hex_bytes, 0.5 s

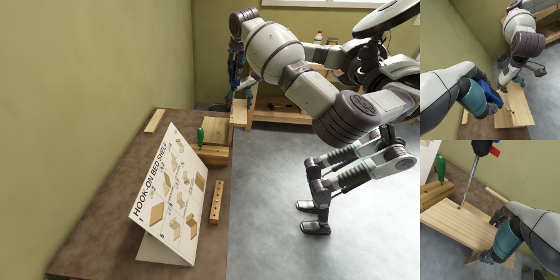R 168 565 1015, 0 100 -2, -99 0 13, 78, tips 22 8 154, 30 106 155, 6 107 154. L 117 347 904, -2 100 0, 15 0 -99, 35, tips 22 -29 153, 30 -84 154, 6 -84 154. Base. Camera 727, 1 62 78, 100 -1 0

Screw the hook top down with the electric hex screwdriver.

7F97F47F47FD7F681C77C80F8007FE800800800800800800800800800800800800D4C7F0802802800800800800800800800800800
